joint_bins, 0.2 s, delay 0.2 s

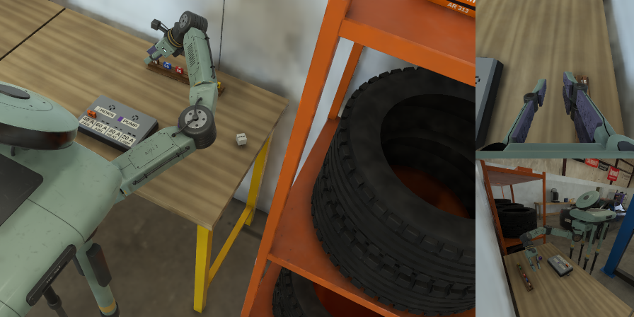R joints 35 102 -85 72 133 -76 124, 824 176 126, -4 63 -78, 100 6 -1, 28. Torso joints 618. Base. Camera -201 -571 1234, 57 21 -80, 45 -89 9

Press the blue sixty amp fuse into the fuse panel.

113 121 124 96 125 122 110 59 128 128 128 128
